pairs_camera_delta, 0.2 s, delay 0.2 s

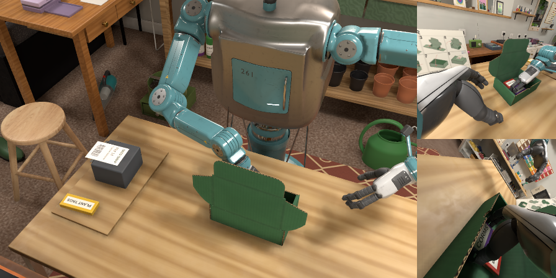R 140 193 1240, -5 83 56, 91 27 -32, 79, tips 16 -1 124, 21 93 125, 4 93 125. L 380 127 1097, -55 24 80, 60 -56 58, 75, tips 15 -2 124, 21 -92 126, 4 -92 125. Base. Camera 1728, -2 -73 -68

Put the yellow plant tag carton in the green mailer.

R: position x=+0 y=+0 z=+0 grip=+15 thumb thumb_x=+0 thumb_y=-7 thumb_z=+0 index index_x=+0 index_y=+7 index_z=+1 middle middle_x=+0 middle_y=+8 middle_z=+0 | L: grip=-1 thumb thumb_x=+0 thumb_y=-1 thumb_z=+0 index index_x=+0 index_y=+0 index_z=+1 middle middle_x=+0 middle_y=-1 middle_z=+0 | base forward=+0 left=+0 turn_left=+0.0
